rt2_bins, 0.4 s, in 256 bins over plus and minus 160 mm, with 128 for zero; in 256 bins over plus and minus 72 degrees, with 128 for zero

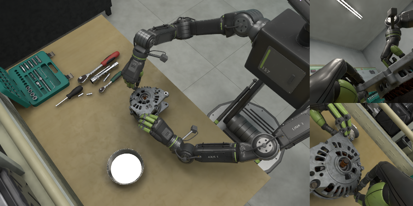R 487 -397 866, 0 -1 -100, 96 28 0, 0, tips 16 37 124, 16 56 126, 7 44 68, -10 41 60, -21 40 55. L 559 -248 876, 23 -92 -31, -9 29 -95, 9, tips 14 -34 123, 17 -58 125, 3 -59 124, -12 -54 121, -28 -56 109. Camera 855 181 1968, -30 -37 -88, -76 65 -1

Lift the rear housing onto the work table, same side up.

0 127 128 140 128 128 97 234 128 121 129 127 136 128 128 128 129 128 129 129 128 128 130 128 128 128 128 128 128 254 128 128 128 128 128 128 128 128 128 128 128 128 128 128 128
